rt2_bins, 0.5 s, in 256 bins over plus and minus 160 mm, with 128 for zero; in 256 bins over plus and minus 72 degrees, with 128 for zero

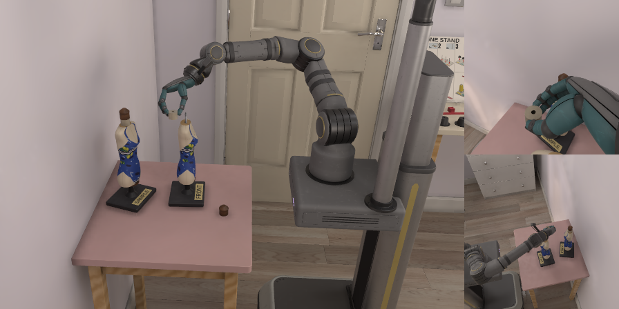R 536 54 1055, -2 70 -71, 100 2 0, 19, tips 13 21 104, 20 53 105, 6 52 105. Base. Camera 343 1286 1627, 1 -87 -50, -100 -3 3

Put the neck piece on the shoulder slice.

0 112 105 128 128 129 132 242 128 128 128 128 128 128 128 128 128 128 128 128
